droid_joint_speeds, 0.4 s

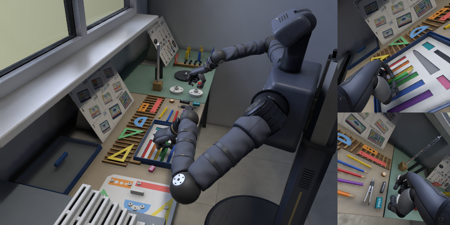R joints 94 69 -101 120 -125 63 -118, 521 -280 112, 1 0 -100, 100 -1 1, 8, tips 17 31 107, 18 64 108, 6 44 74, -10 40 66, -22 39 60. L joints 39 52 -58 133 25 -90 82, 448 187 32, 3 -10 -99, -97 -25 0, 0, tips 18 -36 106, 19 -57 107, 6 -44 64, -10 -42 58, -22 -41 52. Torso joints 556. Base. Camera -28 1054 816, 40 -75 -52, -87 -49 3

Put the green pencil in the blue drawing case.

[0.00, 0.00, 0.00, 0.00, 0.00, 0.00, 0.00, 0.91, 0.000, 0.000, 0.000, 0.000, 0.000, 0.000, 0.000, 0.000, 0.000, 0.000, 0.000, 0.000, 0.000, 0.000, 0.000, -0.06, -0.05, -0.05, -0.02, -0.11, 0.03, 0.04, 1.00, 0.000, 0.000, 0.000, 0.000, 0.000, 0.000, 0.000, 0.000, 0.000, 0.000, 0.000, 0.000, 0.000, 0.000, 0.000, 0.000, 0.000, 0.000, 0.000]
